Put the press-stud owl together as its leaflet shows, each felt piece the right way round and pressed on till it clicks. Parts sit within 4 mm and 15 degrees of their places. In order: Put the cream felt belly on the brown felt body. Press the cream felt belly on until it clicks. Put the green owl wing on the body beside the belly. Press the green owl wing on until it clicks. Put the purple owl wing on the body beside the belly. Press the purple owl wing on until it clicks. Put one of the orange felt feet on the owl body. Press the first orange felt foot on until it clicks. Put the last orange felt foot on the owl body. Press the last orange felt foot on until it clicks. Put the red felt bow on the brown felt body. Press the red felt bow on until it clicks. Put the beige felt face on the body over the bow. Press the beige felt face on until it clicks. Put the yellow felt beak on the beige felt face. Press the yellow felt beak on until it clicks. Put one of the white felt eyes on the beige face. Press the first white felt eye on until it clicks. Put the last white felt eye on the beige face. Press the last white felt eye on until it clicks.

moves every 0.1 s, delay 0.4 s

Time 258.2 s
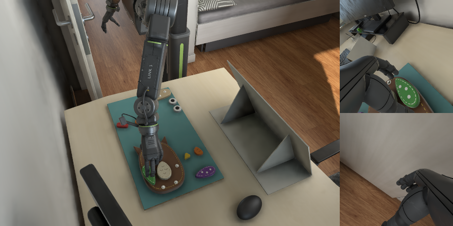C548 R402718641527596508410528466081t513490603i518589604m503590605r489590602l476588586e459620674 L479683360490599497480501598067t512501605i520421605m505421605r492466555l483468550e491585434

L500498501498551496500
L500498501498545497500
L501498501498537498500
L501499501499525499500
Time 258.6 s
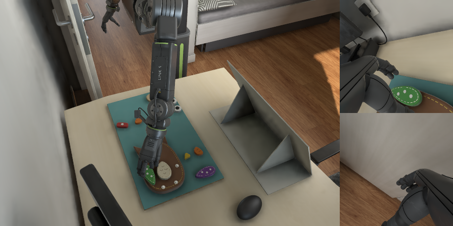C548 R402718641527596508410528466081t513490603i518589604m503590605r489590602l476588586e459620674 L479682360495600501537501593067t512501605i520421605m505421605r492466555l483468550e494587434

hold
hold
hold
hold
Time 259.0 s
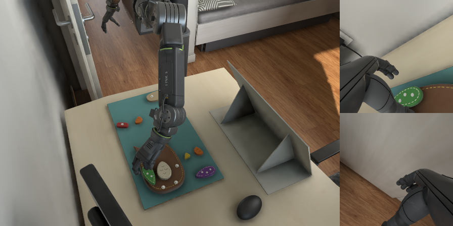C548 R402718641527596508410528466081t513490603i518589604m503590605r489590602l476588586e459620674 L479681360499600501573501568067t512501605i520421605m505421605r492466555l483468550e497592432

hold
L498511501500498500500t500496500i500506500m500506500
L497521501499497499500t500491500i500511500m500511500
L497526501t500490500i500512500m500512500
L498524501t500490500i500512500m500512500
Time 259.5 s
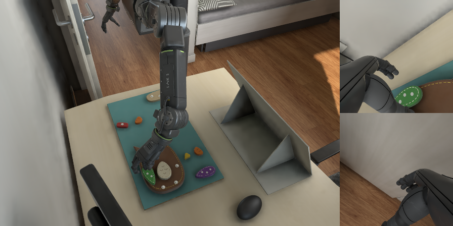C548 R402718641527596508410528466081t513490603i518589604m503590605r489590602l476588586e459620674 L479681360499600500581500559067t512501605i520421605m505421605r492466555l483468550e498594431

L499518501500499500500t500491500i500511500m500511500
L499512501500499500500t500491500i500505500m500505500
Lt500495500m500502500
L500503501t500499499i500500499m500502499l500500499
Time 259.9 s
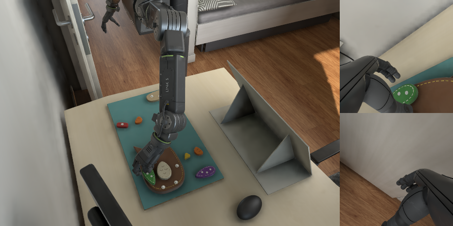C548 R402718641527596508410528466081t513490603i518589604m503590605r489590602l476588586e459620674 L478688360500600500579500561048t513492605i520432605m505432605r492466555l483468550e498597430

Lt500495498i500503499m500505498r500500498l500500498
Lt500493498i500504499
Lt501490499i500506500m500508499r500500497l500500498
Lt501489499m499509499l501500498
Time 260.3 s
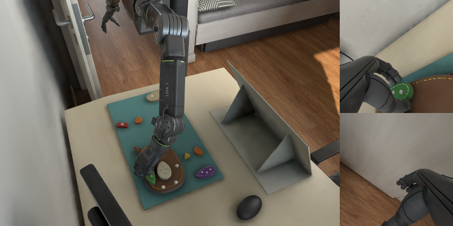C548 R402718641527596508410528466081t513490603i518589604m503590605r489590602l476588586e459620674 L478691360500600500579500562035t513486605i520439605m505437605r492466555l483468550e499600429

Lt501488498i499506499r500500498
Lm499510498r500500498l501500498
L501499500t501488498r500500498l500500498
L501489500r500500498l500500498
L501478500500501500500
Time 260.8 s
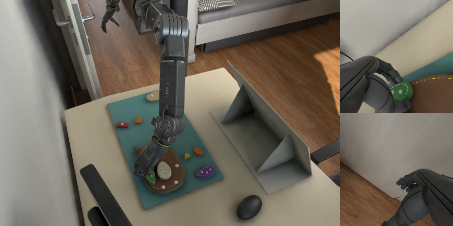C548 R402718641527596508410528466081t513490603i518589604m503590605r489590602l476588586e459620674 L478691360500600500579500562032t513485604i520442605m506438605r492466552l482467548e499600429

L501474501500507500500r499499498l500499499
L502476501500513500500
L502485501500517500500
L502492500500516500500t499487498m500508497r500499499l500499499
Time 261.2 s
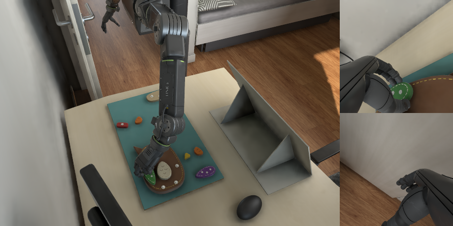C548 R402718641527596508410528466081t513490603i518589604m503590605r489590602l476588586e459620674 L478690360500600500579500562031t513485604i520443605m505439606r492467550l483467545e499600429

L501497500500511500500
L501498500500506500500
L500499501
hold
